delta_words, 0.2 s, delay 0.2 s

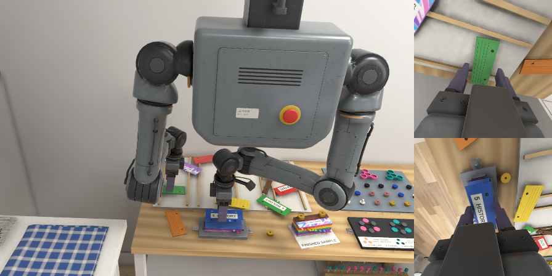R 91 849 946, 1 100 0, 0 0 100, 49. L -107 880 1142, -10 100 0, 9 1 -100, 62. Base. Camera 1692, 2 51 86, 100 -5 0

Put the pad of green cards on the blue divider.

R left 1 down 21 close 5 L left 2 down 24 tipaway 0
